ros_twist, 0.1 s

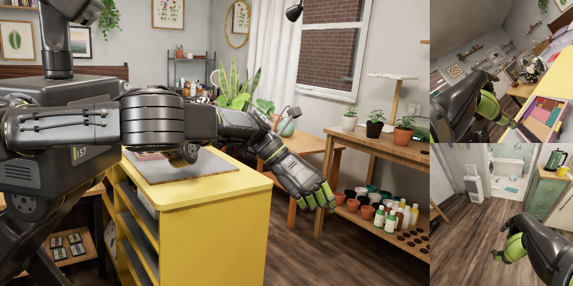R 631 50 187, 41 38 -83, 67 -74 -1, 32, tips 16 14 124, 15 79 125, 6 44 74, -10 40 66, -22 39 59. L -26 675 185, -64 -5 -77, 76 6 -64, 72, tips 15 12 123, 15 -106 124, 7 -43 74, -10 -40 66, -21 -39 60. Base. Camera 560 -669 511, -22 93 -28, 97 25 4

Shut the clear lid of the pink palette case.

finished: true
